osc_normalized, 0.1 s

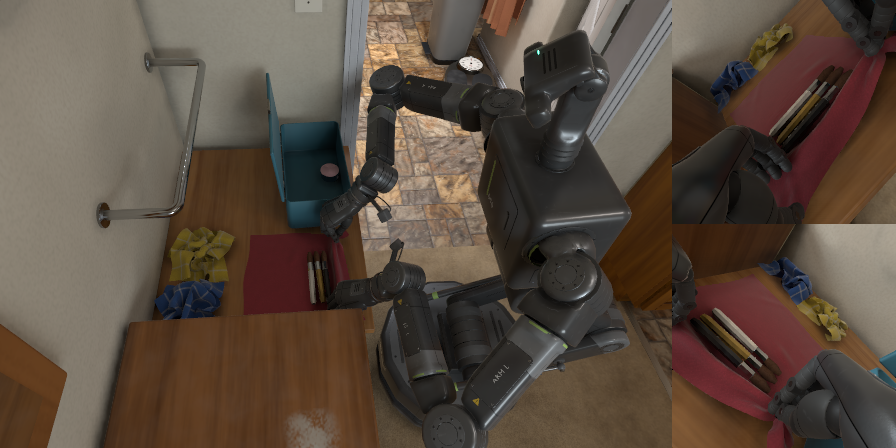R 434 -110 55, 0 0 -100, 97 24 0, 0, tips 13 48 123, 23 47 125, 2 50 126, -13 47 121, -28 49 109. L 407 77 21, 0 0 -100, -98 21 0, 35, tips 15 -22 124, 21 -72 125, 3 -72 126, -12 -72 122, -28 -74 110. Base. Camera 502 571 1021, -6 -60 -80, -100 5 3

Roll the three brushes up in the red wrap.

[0.000, 0.000, 0.000, 0.000, 0.000, 0.000, 1.00, 0.000, 0.000, 0.000, 0.000, 0.000, 0.000, 0.000, 0.000, 0.000, 0.000, 0.000, 0.000, 0.000, 0.000, 0.000, -0.001, 0.001, -0.005, 0.000, 0.000, 0.000, 0.26, 0.000, 0.000, 0.000, 0.000, 0.000, 0.000, 0.000, 0.000, 0.000, 0.000, 0.000, 0.000, 0.000, 0.000, 0.000, 0.000, 0.000, 0.000]
